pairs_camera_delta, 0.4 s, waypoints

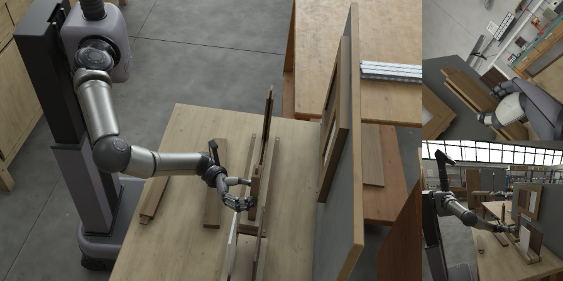R 104 134 1134, 92 6 -38, -32 67 -67, 35, tips 13 14 104, 18 62 105, 3 61 106, -10 61 102. Base. Camera 1969, -1 -67 -74

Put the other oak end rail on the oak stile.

position x=-20 y=-3 z=+2 rotation rx=+0.6 ry=+0.3 rz=+0.4 grip=+15 thumb thumb_x=+0 thumb_y=-9 thumb_z=+0 index index_x=+0 index_y=+10 index_z=+0 middle middle_x=+0 middle_y=+11 middle_z=+0 ring ring_x=+0 ring_y=+11 ring_z=+0 | base forward=+0 left=+0 turn_left=+0.0
